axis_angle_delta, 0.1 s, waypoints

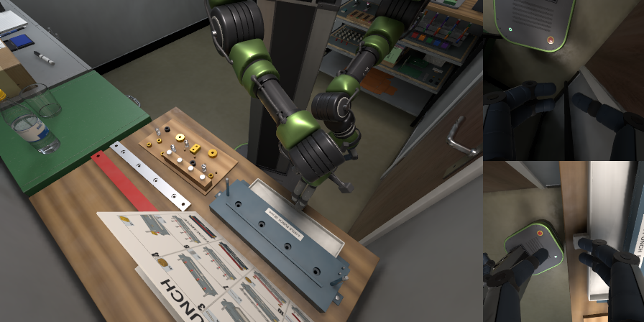R 393 178 45, 3 1 -100, 92 -39 2, 42, tips 0 -30 146, 12 28 147, -12 29 146. L 209 240 -27, 0 0 -100, -15 99 0, 20, tips 0 19 129, 12 -17 130, -12 -17 130. Base. Camera 733 97 604, -55 -17 -82, -33 95 2

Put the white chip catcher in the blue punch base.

right position: -2.6 0.5 -1.5; rotation: -0.44 0.88 -0.18 1.7; thumb: 0.0 0.0 0.0; index: 0.0 0.0 0.0; middle: 0.0 0.0 0.0
left position: 0.0 0.0 0.1; rotation: -0.39 0.14 0.91 0.3; gripper: 2.0; thumb: 0.0 -0.1 0.0; index: 0.0 0.0 0.0; middle: 0.0 0.0 0.0
base: 0.0 -0.1 0.0
